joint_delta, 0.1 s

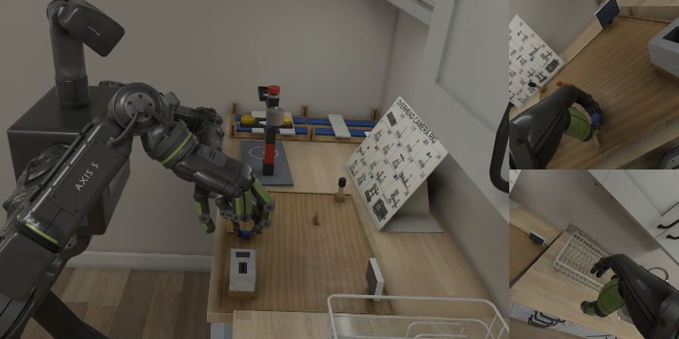R joints 120 87 -70 122 88 -96 38, 367 -384 1252, 17 -2 -99, 98 -10 17, 59, tips 15 10 124, 24 84 125, 6 84 125, -10 41 66, -21 39 60. L joints 62 39 -83 129 29 -91 83, 403 88 908, 0 0 -100, -100 6 0, 13, tips 14 -29 124, 24 -57 125, 6 -59 126, -10 -40 59, -21 -40 54. Torso joints 449. Base. Camera 361 -1005 1667, 4 89 -46, 100 -2 5

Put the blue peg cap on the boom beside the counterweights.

R500501500500500500499501t500500500i500500500m500500500r500500499l500500500 L521498522515533475495487t502482495i498508497m500508496r500499499l500499499
